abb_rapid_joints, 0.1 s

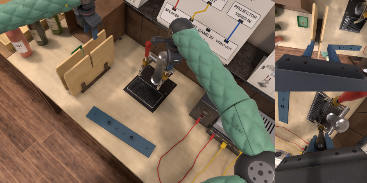R joints -46 140 48 89 123 -81 106, 838 -308 290, 0 1 -100, 95 32 0, 26. L joints 110 26 -89 81 -74 102 -151, 853 52 340, 0 0 -100, -47 -88 0, 44. Torso joints 571. Base. Camera 269 -274 1073, 45 7 -89, 27 -96 6
T_ROB_R: MoveAbsJ [-45.5,140.5,48.0,89.3,123.0,-81.2,106.4], vmax, fine, tool0;
T_ROB_R: g_MoveTo 26.4;
T_ROB_L: MoveAbsJ [109.9,25.5,-89.1,80.6,-74.1,101.7,-150.8], vmax, fine, tool0;
T_ROB_L: g_MoveTo 44.0;
Set_torso [571.4];
Set_base [0.0,0.0,0.0];

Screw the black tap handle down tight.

T_ROB_R: MoveAbsJ [-43.3,142.5,43.4,89.2,126.1,-79.1,134.2], vmax, fine, tool0;
T_ROB_R: g_MoveTo 0.4;
T_ROB_L: MoveAbsJ [109.8,25.5,-89.2,80.7,-74.1,101.6,-150.8], vmax, fine, tool0;
Set_torso [572.7];
